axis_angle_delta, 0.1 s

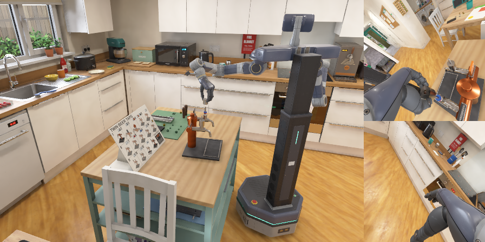R 330 -404 256, 0 0 -100, 100 0 0, 96, tips 15 -12 123, 21 106 124, 4 106 125, -13 107 122, -28 104 102. L 1 597 331, -1 1 -100, 87 49 -1, 26, tips 15 -24 124, 23 -65 125, 7 -65 125, -10 -43 56, -22 -42 51. Base. Camera -1458 1060 877, 89 -18 -42, -21 -98 0

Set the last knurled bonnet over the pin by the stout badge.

right position: 0.0 0.0 0.0; rotation: 0.92 -0.38 0.05 0.1
left position: 0.0 0.0 -1.4; rotation: 0.93 0.37 0.01 0.5; gripper: 1.1; thumb: 0.2 -2.0 -0.6; index: -0.1 1.2 -0.4; middle: 0.0 0.8 -0.3; ring: 0.0 0.0 0.0; little: 0.1 0.1 0.1
base: 0.0 0.0 0.0
